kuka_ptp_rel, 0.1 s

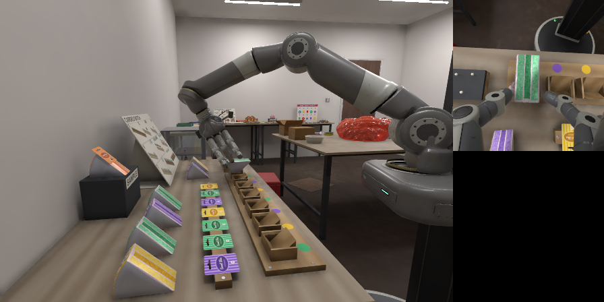R joints 15 49 6 63 -57 117 -155, 609 -187 880, -48 -14 -87, -30 95 1, 51, tips 0 -39 175, 30 122 159, 0 36 177, -30 122 158. Torso joints 619. Base. Camera 453 682 1071, 18 -96 -19, -98 -18 -1

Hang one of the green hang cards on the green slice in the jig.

PTP_REL {A1 -1.17, A2 -0.55, A3 0.47, A4 0.13, A5 0.50, A6 0.04, A7 1.46}
GRIP(51.9)
